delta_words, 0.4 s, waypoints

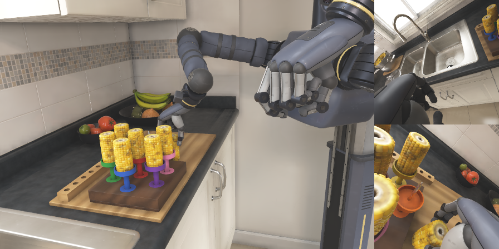R -68 339 893, 0 100 0, -88 0 47, 35, tips 15 21 124, 24 71 125, 6 70 125, -9 40 61, -21 40 55. L 144 130 401, 0 100 0, 100 0 9, 6, tips 17 -32 106, 18 -63 108, 7 -43 74, -10 -40 66, -22 -39 60. Base. Camera 437, -2 31 95, 100 6 0

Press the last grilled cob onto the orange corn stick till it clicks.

R left 8 up 91 near 7 tipaway 0 close 15t502528492i498485496m500486495r499501497l500501498 L right 0 close 1t500500500i500500500m500500500r500500500l500500499 B500500500
